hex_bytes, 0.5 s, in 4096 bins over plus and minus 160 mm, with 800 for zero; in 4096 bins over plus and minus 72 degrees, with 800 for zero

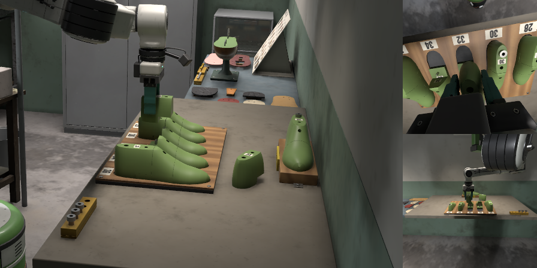R -106 443 1587, 1 100 0, 8 -1 100, 46. Base. Camera 566, 2 31 95, 100 -5 0

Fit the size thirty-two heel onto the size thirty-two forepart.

92976AA3B80080781FA28800800800
